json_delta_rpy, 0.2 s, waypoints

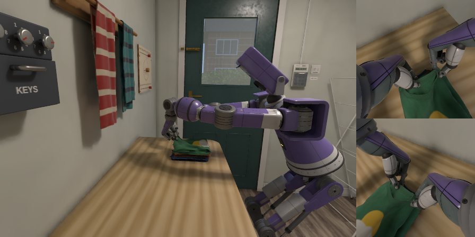R 628 -90 88, -56 36 -74, 82 39 -42, 0, tips 15 37 125, 17 51 126, 6 45 63, -10 43 56. L 632 -20 96, -54 -21 -82, -84 4 55, 0, tips 15 -39 125, 16 -53 126, 7 -45 63, -10 -43 56. Base. Camera 555 1020 449, 6 -98 -21, -100 -6 2

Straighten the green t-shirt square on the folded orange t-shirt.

{"right": {"position": {"x": 2.7, "y": -2.4, "z": 2.0}, "thumb": {"thumb_x": 1.0, "thumb_y": 15.5, "thumb_z": -5.0}, "index": {"index_x": 1.8, "index_y": -12.6, "index_z": -4.7}, "middle": {"middle_x": 0.0, "middle_y": -0.3, "middle_z": 0.6}, "ring": {"ring_x": 0.0, "ring_y": -0.5, "ring_z": 0.1}}, "left": {"position": {"x": 0.0, "y": -0.1, "z": 0.0}, "thumb": {"thumb_x": 1.3, "thumb_y": -16.6, "thumb_z": -5.7}, "index": {"index_x": 2.9, "index_y": 15.6, "index_z": -6.4}, "middle": {"middle_x": 0.0, "middle_y": 0.2, "middle_z": 0.2}, "ring": {"ring_x": 0.0, "ring_y": 0.7, "ring_z": 0.2}}}
